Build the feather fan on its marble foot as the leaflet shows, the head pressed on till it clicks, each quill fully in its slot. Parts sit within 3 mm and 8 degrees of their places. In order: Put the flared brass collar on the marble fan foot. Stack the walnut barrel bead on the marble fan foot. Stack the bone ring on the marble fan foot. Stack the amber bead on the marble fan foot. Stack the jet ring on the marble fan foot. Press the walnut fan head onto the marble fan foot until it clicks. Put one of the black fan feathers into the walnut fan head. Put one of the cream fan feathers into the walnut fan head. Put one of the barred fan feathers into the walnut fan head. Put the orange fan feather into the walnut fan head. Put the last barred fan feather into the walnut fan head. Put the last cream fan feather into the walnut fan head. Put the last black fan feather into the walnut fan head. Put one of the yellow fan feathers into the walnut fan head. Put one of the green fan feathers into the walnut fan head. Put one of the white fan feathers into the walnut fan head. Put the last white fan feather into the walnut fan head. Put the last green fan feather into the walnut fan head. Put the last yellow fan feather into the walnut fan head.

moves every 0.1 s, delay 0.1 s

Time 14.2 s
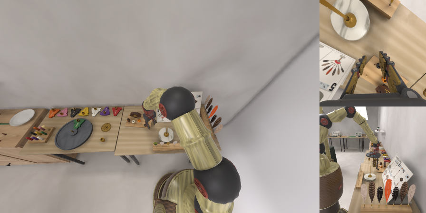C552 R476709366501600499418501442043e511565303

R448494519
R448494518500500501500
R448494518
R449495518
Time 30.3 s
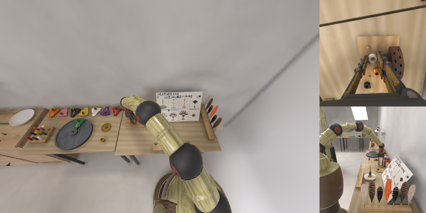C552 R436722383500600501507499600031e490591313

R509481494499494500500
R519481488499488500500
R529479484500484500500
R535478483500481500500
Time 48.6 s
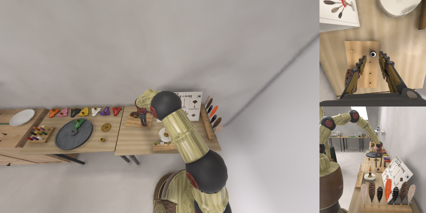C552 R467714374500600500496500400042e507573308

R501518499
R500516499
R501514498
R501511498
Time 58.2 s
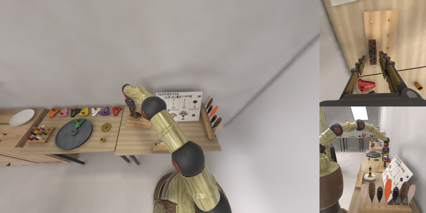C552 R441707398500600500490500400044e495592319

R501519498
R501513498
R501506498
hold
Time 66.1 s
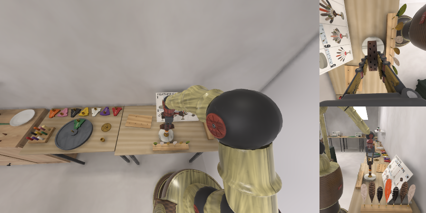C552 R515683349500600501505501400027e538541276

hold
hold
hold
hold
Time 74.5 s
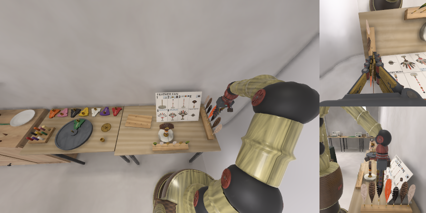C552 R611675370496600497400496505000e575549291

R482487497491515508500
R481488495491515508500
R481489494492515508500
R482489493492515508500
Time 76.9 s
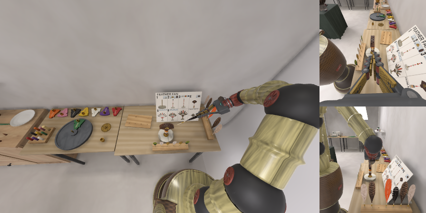C552 R569656354420560495492498600000e581548287

R489503498498503502500
R493503499
R497501499
hold
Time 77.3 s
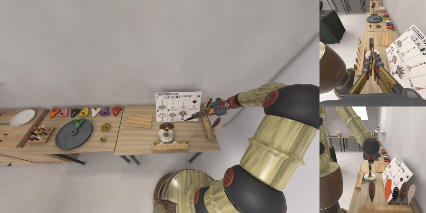C552 R566657353419559496495500600000e580548287

hold
hold
hold
hold
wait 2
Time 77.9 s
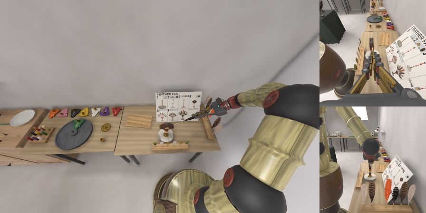C552 R566657353419559496495499600000e580548287

R496501498500500499500
R493504497
R492504497501500499500
R493503498
R494502499
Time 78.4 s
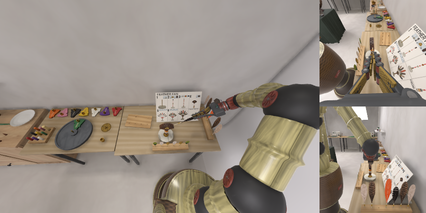C552 R564659353420560496495499600000e579548287

R495502499
hold
hold
hold
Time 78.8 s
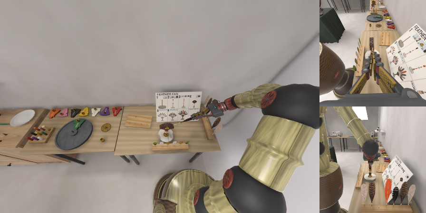C552 R562660353420560497495499600000e579548287

R494502499
R489506499
R488507498
R492505498
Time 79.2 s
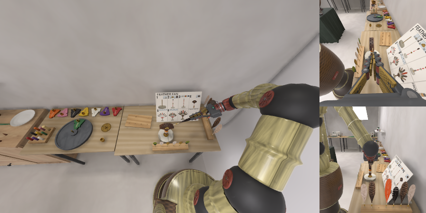C552 R559663353420560496495499600000e578548288

R496501498
R499499499500500500510
R499499499500500500508
hold
hold
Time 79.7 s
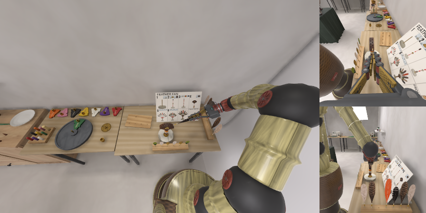C552 R558663353420560497495499600002e577548289

hold
R500498499
hold
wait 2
R507493499
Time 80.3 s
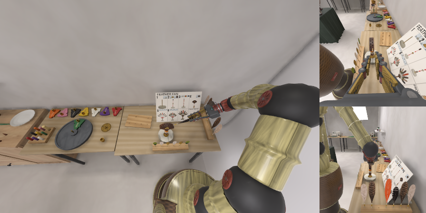C552 R558663353420560497495499600014e577548289

R515487500
R522482500
R525481499500500500508
R522485499501497498500
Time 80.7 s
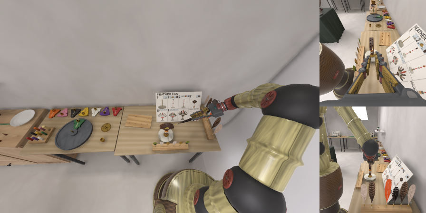C552 R564658353420560497495499600014e580547287

R517491498503494497500
R514496498505489495500
R516498497507486493500
R518499496508485492500
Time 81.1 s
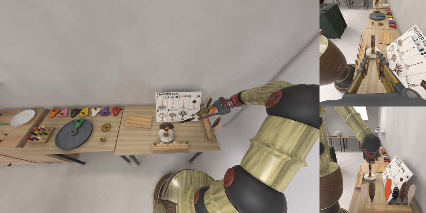C552 R572655352424564491484494598022e580547287

R518499495508485492500
R517500495508484492500
R517501496508484492500
R517502496508484492500
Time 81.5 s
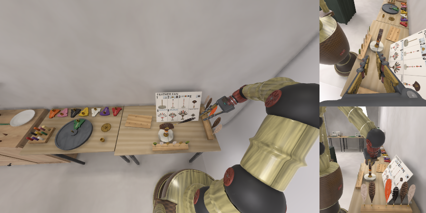C552 R580656351435574484461486591022e579547287

R517501496508484492500
R517501495508484492500
R516502495508485492500
R516502495508485492500
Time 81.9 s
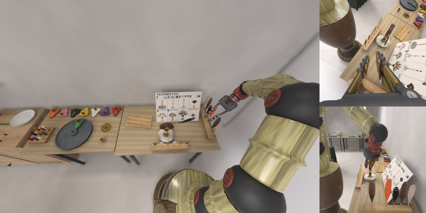C552 R588657350447583479440481578022e578545285

R517501496509484492500
R517501496508484492500
R516502496508484492500
R516502496508485491500
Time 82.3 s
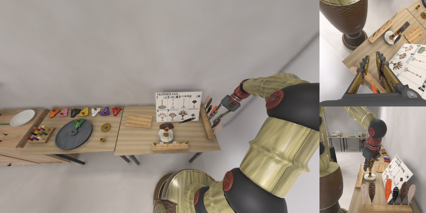C552 R595658348462590479422480560022e576543283

R517501496508485491500
R517501496508484492500
R517502496508484492500
R517503496509485492500
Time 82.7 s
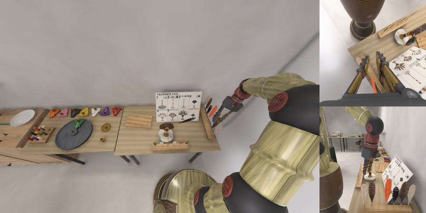C552 R602660347476596483409484538022e573541278

R516503496509485492500
R516504495508484492500
R515504496508484492500
R514506497508486492500
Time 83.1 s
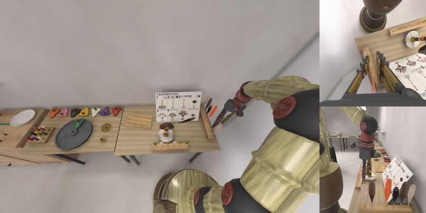C552 R610662346490599492401491514022e570539273

R512508497507488493500
R508508498505491495500
R504507498503495497500
R501504499501498498500
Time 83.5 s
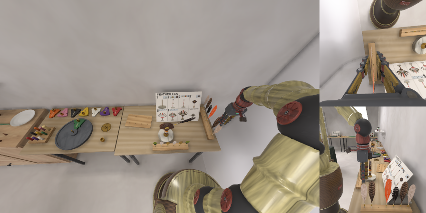C552 R614666345499600500400499498022e569538270

R500501499
hold
hold
hold
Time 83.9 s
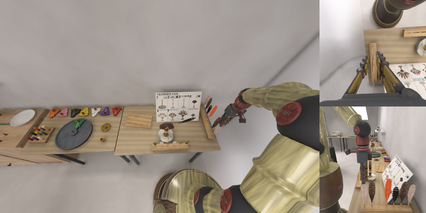C552 R614667345500600500400500497022e569539270

hold
hold
R499507499
R498516499
R498523499
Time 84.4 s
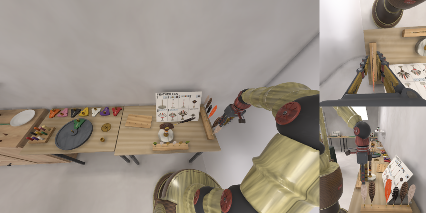C552 R614670345500600500400500497022e570540272

R499525499
R500523499
R500517499
R500508499
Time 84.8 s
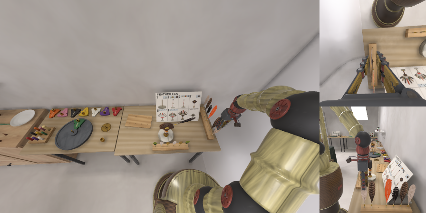C552 R614680345500600500400500497022e573543276

R499502498
hold
hold
R499498499500500501478
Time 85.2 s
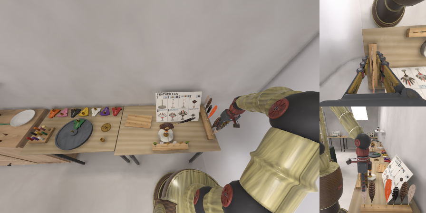C552 R614681345500600500400500497022e573543277

hold
R500499499
hold
hold
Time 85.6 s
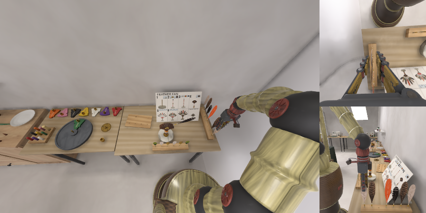C552 R614681345499600500400499497019e573543277

Re502497504
hold
hold
hold
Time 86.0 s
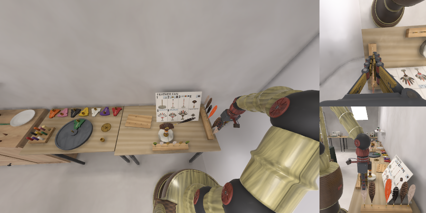C552 R614681345499600500400499497001e573543277

hold
hold
hold
R500491499
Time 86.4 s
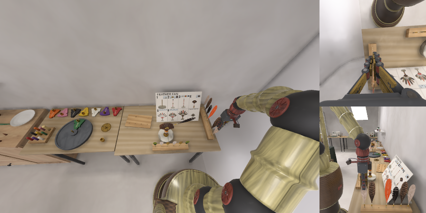C552 R614681345499600500400499497000e573543277

R500484499
R499478499
R498477499500501500500
R492476499498506502500
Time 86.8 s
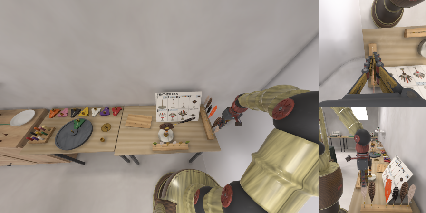C552 R614674345500600500400500498000e571540273

R485477499495512504500
R479479500494516506500
R476481500493517506500
R475481499493517506500
